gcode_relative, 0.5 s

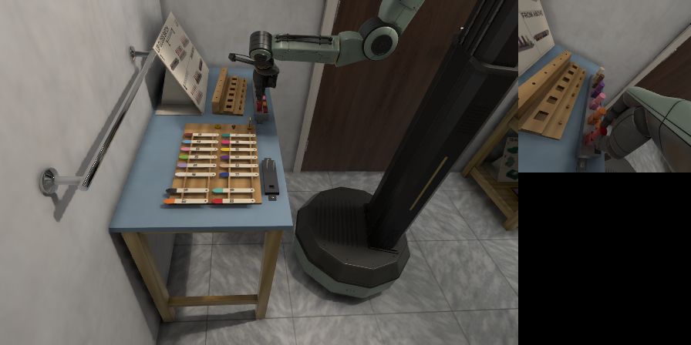R 537 -54 860, 2 0 -100, -14 -99 0, 6, tips 20 39 148, 22 72 150, 8 55 76, -13 52 67. Base. Camera 396 947 1415, 9 -71 -69, -98 -18 6

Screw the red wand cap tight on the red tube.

G91 G1 X0.2 Y0.4 Z0.3 A0.1 B-0.2 C-28.3 S0.0
